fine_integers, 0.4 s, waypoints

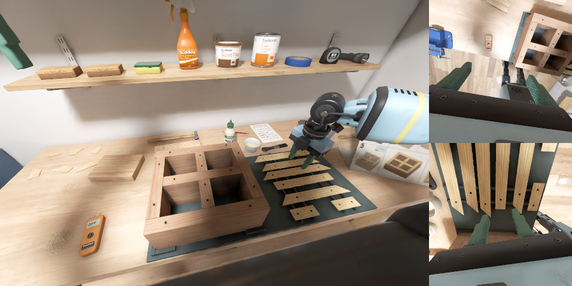R 399 -390 177, 0 1 -100, -96 -26 0, 46. L 390 269 525, 0 0 -100, 0 -100 0, 110. Base. Head -12 40. Camera 108 -17 564, 75 -15 -64, -20 -98 0
39865,-39000,17719,-24922,19035,63,4580,39049,26882,52469,31410,1,56,11000,0,0,0,-2018,6996

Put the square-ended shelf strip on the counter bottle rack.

39735,-44109,7219,-22137,22171,31,4580,39092,26868,52403,31419,1,33,11000,-6,-21,0,-2016,6995
